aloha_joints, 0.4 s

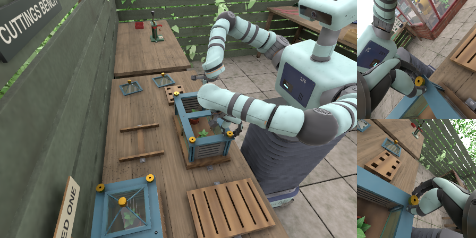R joints 123 43 -104 94 -118 134 -57, 480 -149 165, 0 0 -100, -29 -96 0, 27, tips 13 19 104, 20 59 106, 6 59 105. L joints 106 47 -85 77 -107 144 -9, 481 151 167, 0 0 -100, 99 -12 0, 27, tips 13 -20 104, 21 -59 105, 5 -59 105. Torso joints 195. Base. Camera 766 566 690, -14 -71 -69, -98 21 -1
[1.845, 0.825, -1.492, 1.348, -1.870, 2.516, -0.156, 0.33, 0.013, -0.020, 0.104, 0.021, -0.059, 0.105, 0.005, -0.059, 0.105, 2.138, 0.757, -1.822, 1.641, -2.055, 2.335, -0.987, 0.33, 0.013, 0.019, 0.104, 0.020, 0.059, 0.106, 0.006, 0.059, 0.105, 0.195, 0.000, 0.000, 0.000]

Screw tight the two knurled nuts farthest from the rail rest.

[1.458, 0.968, -0.934, 1.509, -1.711, 2.111, 1.023, 0.33, 0.013, -0.020, 0.104, 0.020, -0.059, 0.105, 0.005, -0.059, 0.105, 2.212, 0.922, -1.832, 2.038, -2.269, 1.959, -1.362, 0.33, 0.012, 0.020, 0.104, 0.020, 0.058, 0.105, 0.006, 0.059, 0.105, 0.193, 0.000, 0.000, 0.000]
